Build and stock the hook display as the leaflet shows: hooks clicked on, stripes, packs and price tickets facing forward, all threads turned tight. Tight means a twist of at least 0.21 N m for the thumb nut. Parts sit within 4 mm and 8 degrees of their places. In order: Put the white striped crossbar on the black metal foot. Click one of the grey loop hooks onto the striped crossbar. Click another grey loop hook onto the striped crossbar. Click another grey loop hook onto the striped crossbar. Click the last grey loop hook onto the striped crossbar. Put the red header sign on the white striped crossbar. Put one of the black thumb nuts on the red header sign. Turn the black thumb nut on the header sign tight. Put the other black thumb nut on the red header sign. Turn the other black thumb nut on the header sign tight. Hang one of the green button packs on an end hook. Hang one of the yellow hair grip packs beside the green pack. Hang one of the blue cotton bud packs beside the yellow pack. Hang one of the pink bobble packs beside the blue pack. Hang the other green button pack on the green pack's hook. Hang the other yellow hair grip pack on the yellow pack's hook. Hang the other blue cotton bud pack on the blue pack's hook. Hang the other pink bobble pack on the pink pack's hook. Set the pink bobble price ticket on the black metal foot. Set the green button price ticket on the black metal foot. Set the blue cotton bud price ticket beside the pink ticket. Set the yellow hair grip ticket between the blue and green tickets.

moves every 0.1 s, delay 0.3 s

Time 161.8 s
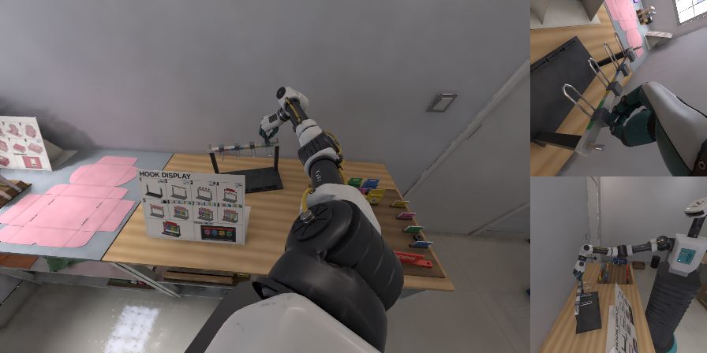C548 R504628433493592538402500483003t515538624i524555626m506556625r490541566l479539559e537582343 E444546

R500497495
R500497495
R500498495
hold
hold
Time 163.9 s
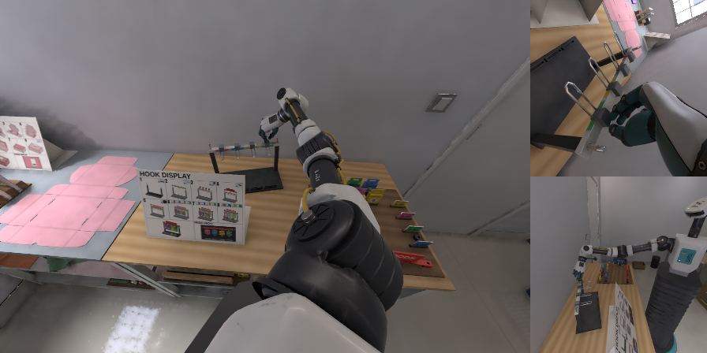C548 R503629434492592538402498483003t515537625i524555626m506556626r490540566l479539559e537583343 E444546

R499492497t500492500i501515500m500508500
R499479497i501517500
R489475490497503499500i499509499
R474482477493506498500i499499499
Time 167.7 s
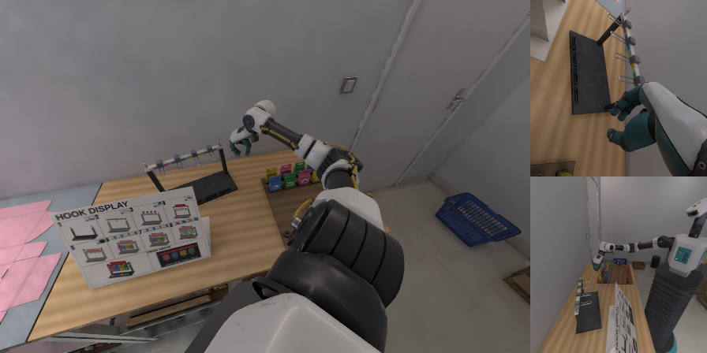C548 R475627401505599515401503514020t515529625i524564625m506564626r490540566l479539559e554590334 E444546

B499500418
B499500420
B499501420
B499501424
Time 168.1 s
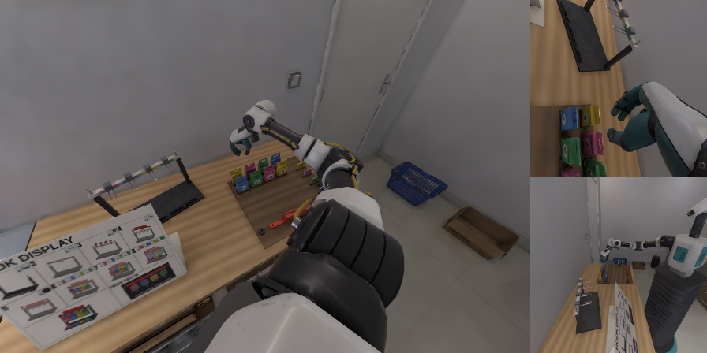C548 R475626401505599515401503514020t515529625i524564625m506564626r490540566l479539559e554590334 E444546

B500500427
B500500430
B499500436
B499500441
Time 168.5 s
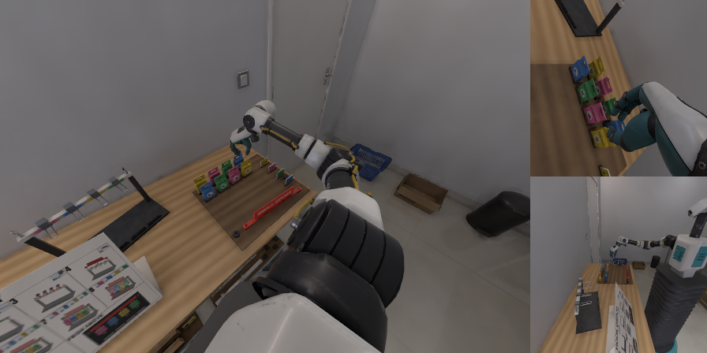C548 R475626401505599515401503514020t515529625i524564625m506564626r490540566l479539559e554589334 E444546

B500501448
B500501454
B500500461
B500500468
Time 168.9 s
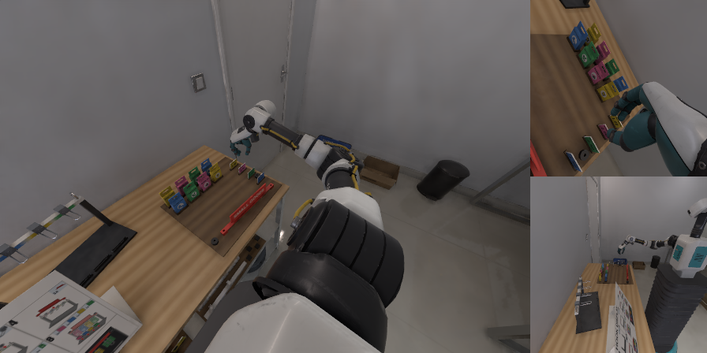C548 R475626401505599515401503514020t515529625i524564625m506564626r490540566l479539559e553589335 E444546

B500500476
B499500485
B500500494
hold
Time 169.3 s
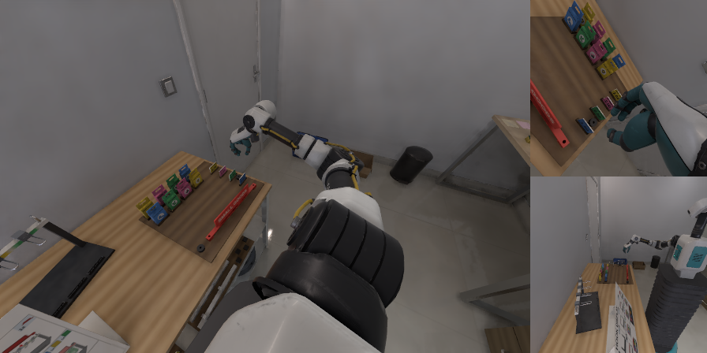C548 R475626401505599515401503514020t515529625i524564625m506564626r490540566l479539559e552589336 E444546

hold
hold
hold
hold
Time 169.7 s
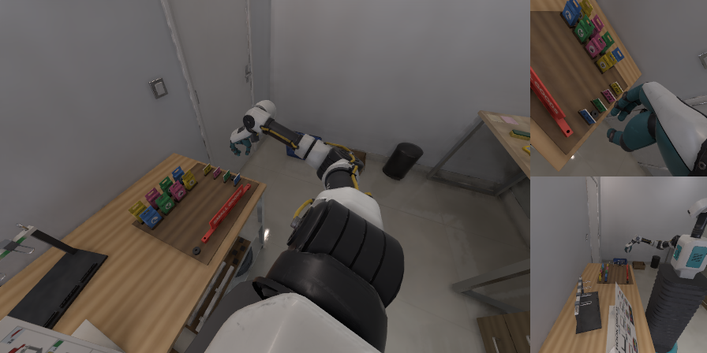C548 R475626401505599515401503514020t515529625i524564625m506564626r490540566l479539559e551590336 E444546

R495505490499502500500
R489513481498505501500
R483522472497508501500
R480527465497510501500
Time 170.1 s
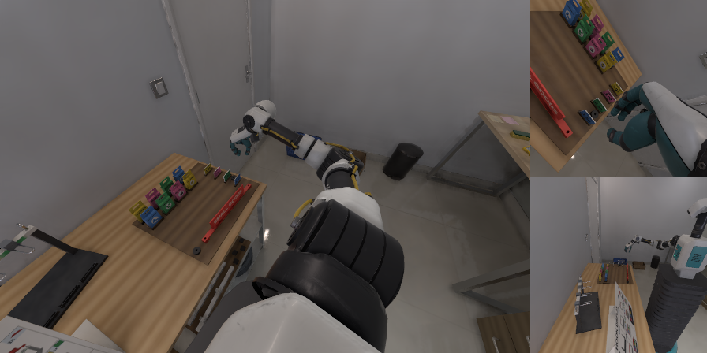C548 R475627401506599515401503514020t515529625i524564625m506564626r490540566l479539559e551590335 E444546

R478532457496512503500
R479533454496513504500
R481532454496513504500
R483530456496512505500
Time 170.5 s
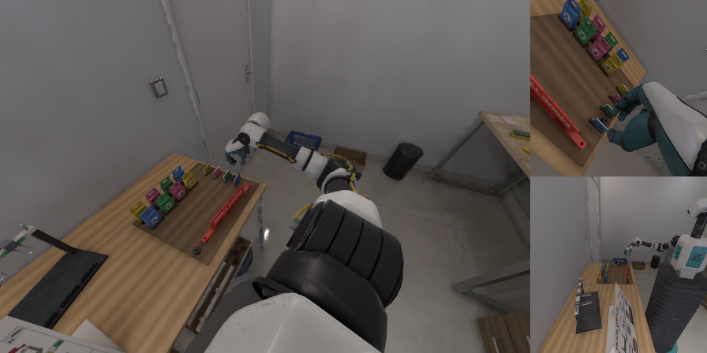C548 R467637388505599510404503526020t515529625i524564625m506564626r490540566l479539559e551601329 E444546

R487526461497511505500
R490521470498509504500
R494520482
R497518493
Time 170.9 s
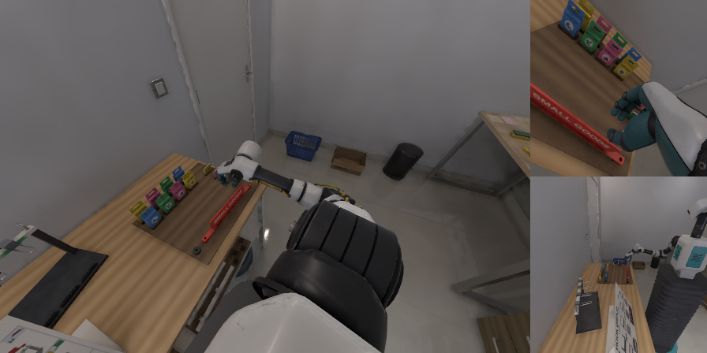C548 R460651370499600503410498543020t515529625i524564625m506564626r490540566l479539559e548619314 E444546

R499511499
hold
hold
hold
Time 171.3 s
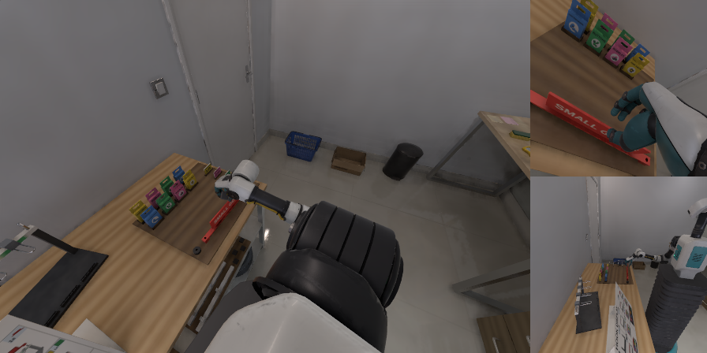C548 R458659364497600502413496549020t515529625i524564625m506564626r490540566l479539559e545625307 E444546

R499507500
R499517501
R500519500
R500514499
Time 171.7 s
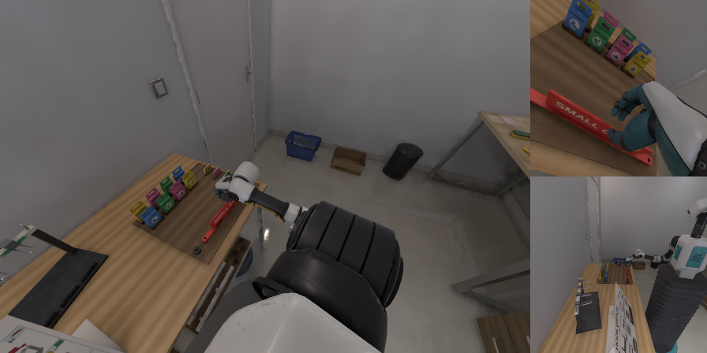C548 R458660364497600502413496549020t515529625i524564625m506564626r490540566l479539559e545626306 E444546

R500507499
hold
hold
hold
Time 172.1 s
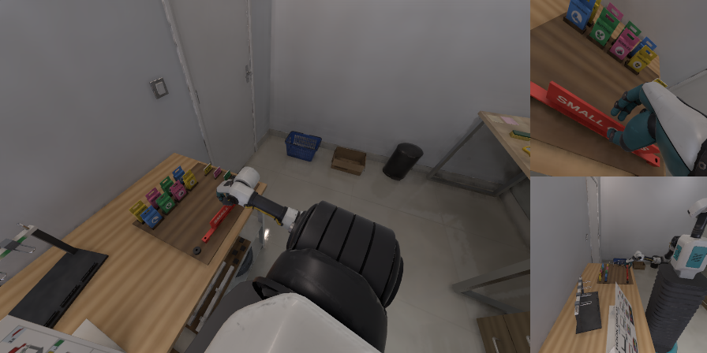C548 R458667364497600502413496549020t515529625i524564625m506564626r490540566l479539559e543628303 E444546

Rt500505500i500495500m500494500
hold
Rt500505500i500495500m500494500
Rt500505500i500494500m500494500
Rt500505500i500495500m500494500
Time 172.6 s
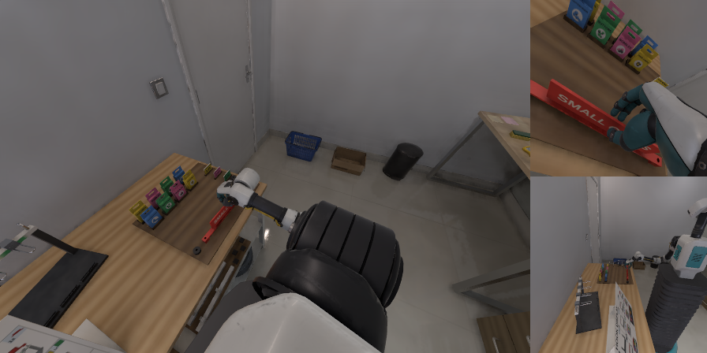C548 R458668364497600502413496549013t515532625i524561626m506560626r490540566l479539559e543628303 E444546

Rt500505500i500494500m500494500
Rt500505500i500494500m500498500
Rt500506498i499497499m500496498r500500499
Rt501512495i498496497m499494496r500500497l500500498
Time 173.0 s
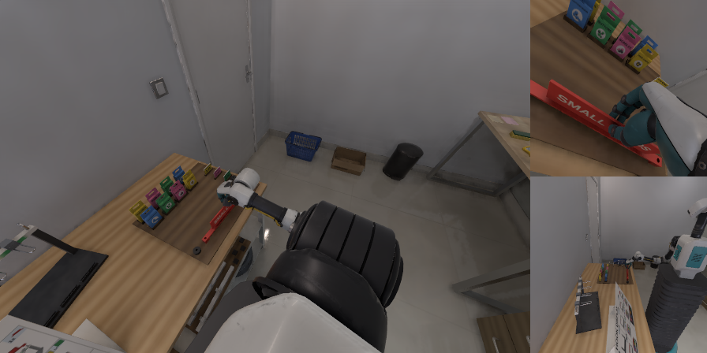C548 R458668364497600502413496549003t515537625i524555626m506554626r490540566l479539559e543628303 E444546

Rt502517493i498494496m499491495
R499493500500501499500t502516494r500500497l501500497
R499481501i499492497r500500497l501501497
R498469506500505499500
